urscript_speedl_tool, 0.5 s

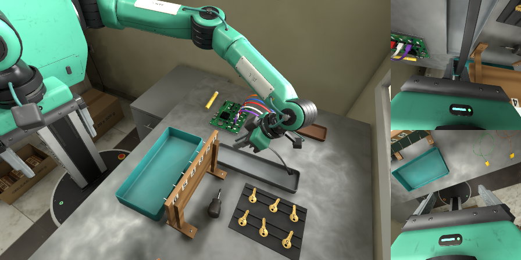R -249 307 247, 0 100 0, -63 0 -78, 110. L 134 510 432, -51 82 27, -46 1 -89, 13. Base. Camera 601, 0 72 69, 100 0 0

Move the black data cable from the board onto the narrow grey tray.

speedl(in_tool([0.001, 0.000, 0.000, 0.00, 0.00, 0.00]), a=5) # right
rq_move(0) # right
speedl(in_tool([0.021, 0.000, 0.097, 0.00, 0.00, 0.00]), a=5) # left
rq_move(255) # left
set_base([0.000, 0.000, 0.000])
